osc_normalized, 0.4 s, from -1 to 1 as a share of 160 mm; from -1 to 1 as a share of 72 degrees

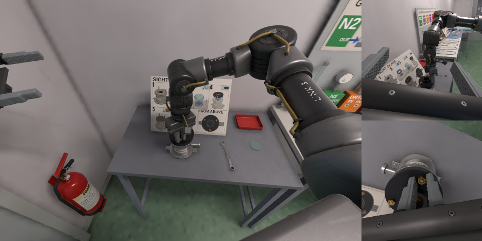R 523 -168 142, 0 0 -100, -15 99 0, 18. L 554 181 476, 0 -100 4, -94 -1 -34, 110. Base. Camera 128 -28 635, 69 -25 -68, -34 -94 0

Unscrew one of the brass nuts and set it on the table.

[0.000, 0.000, 0.000, 0.000, 0.000, 0.000, 0.83, 0.000, 0.000, 0.000, 0.000, 0.000, 0.000, -1.00, 0.000, 0.000, 0.000]
